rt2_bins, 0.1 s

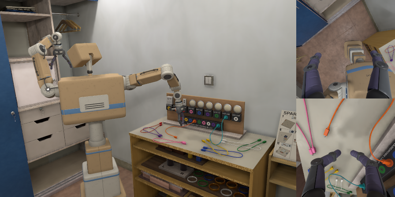R -48 -673 101, -9 -10 -99, 73 -69 0, 24, tips 0 -20 146, 0 20 147. L 333 197 588, 15 -1 -99, 0 -100 0, 126, tips 0 75 146, 0 -74 147. Base. Camera -1657 93 741, 93 -28 -23, -30 -95 -5

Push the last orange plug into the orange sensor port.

0 123 140 124 126 132 99 206 128 128 128 128 128 128 128 128 128 128 128 128 0 128 128 128 128 128 128 128 128 128
